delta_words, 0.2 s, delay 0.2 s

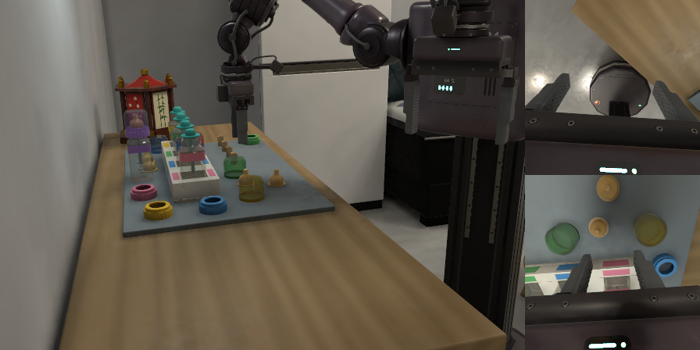R -58 248 1090, 0 100 0, 24 0 -97, 54. L 254 154 670, 0 100 0, -77 0 63, 110. Base. Camera 384, -1 30 95, 100 3 0

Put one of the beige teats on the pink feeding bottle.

R right 66 down 45 away 18 tipaway 0 L right 0 B500500500
